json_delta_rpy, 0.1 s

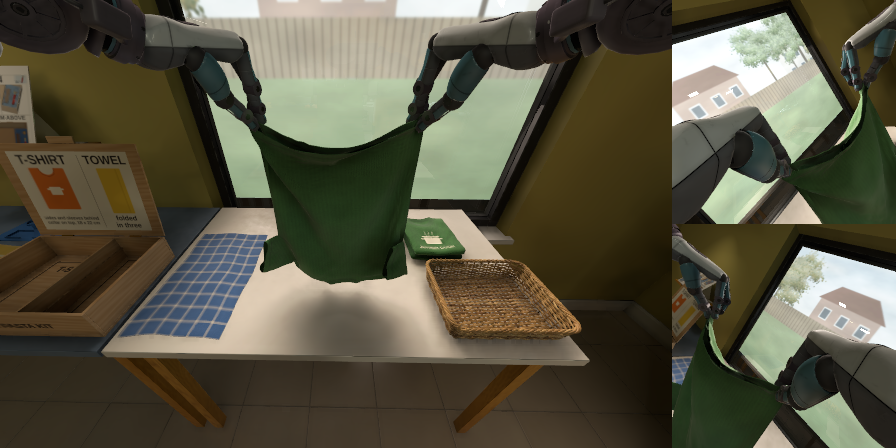R 661 -147 509, 43 26 -87, 75 43 50, 0, tips 20 48 154, 30 63 155, 7 62 155. L 672 146 506, 42 -25 -87, -74 46 -49, 0, tips 19 -51 154, 25 -65 155, 6 -63 155. Base. Head 0 35. Camera 234 0 579, 82 0 -57, 0 -100 0

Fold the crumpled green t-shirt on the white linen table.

{"right": {"position": {"x": -13.1, "y": -0.3, "z": 1.1}, "rotation": {"roll": 0.1, "pitch": 0.2, "yaw": 2.8}}, "left": {"position": {"x": -12.9, "y": 2.6, "z": 1.6}, "rotation": {"roll": 0.1, "pitch": 0.2, "yaw": -2.7}}}
